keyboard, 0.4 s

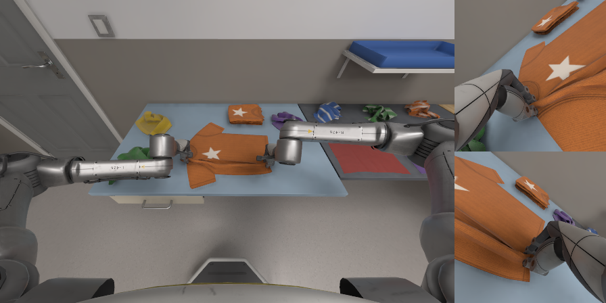R 187 564 433, 0 100 2, 7 -2 100, 0, tips 17 38 134, 25 53 135, 7 53 136, -11 51 132. L -191 565 460, 0 100 2, -7 2 -100, 0, tips 16 -39 135, 25 -54 136, 9 -55 135, -11 -52 132. Base. Head 0 48. Camera 1342, 0 74 67, 100 0 0

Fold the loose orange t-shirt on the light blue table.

R> r34 s1 k1 q1 thumb 0 0 1 L> r35 s3 k1 q1
